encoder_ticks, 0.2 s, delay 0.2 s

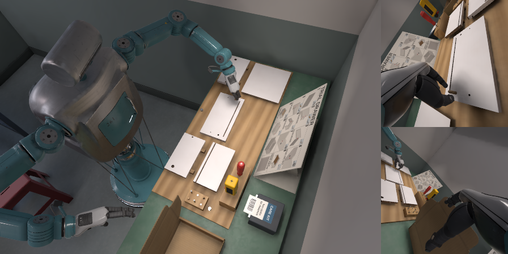R joints 64 108 -56 122 141 -33 -49, 416 -356 309, 32 28 -91, 68 59 42, 96, tips 15 -12 123, 21 106 124, 4 106 125. L joints 79 74 -95 85 109 -31 -53, 521 440 67, 16 14 -98, -70 71 -2, 12, tips 15 -27 124, 15 -66 125, 6 -44 74. Torso joints 305. Base. Camera 800 -371 1172, -32 42 -85, 89 45 -11
2771,3275,1410,3432,3648,1669,1496,96,15,-12,123,21,106,124,4,106,125,2950,2893,967,3019,3288,1695,1446,12,15,-27,124,15,-66,125,6,-44,74,305,0,0,2048

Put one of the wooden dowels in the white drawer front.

2771,3275,1409,3431,3648,1669,1495,96,15,-12,123,21,106,124,4,106,125,2973,2812,1053,2823,3463,1376,1160,12,15,-27,125,15,-66,125,6,-44,74,305,0,0,2048
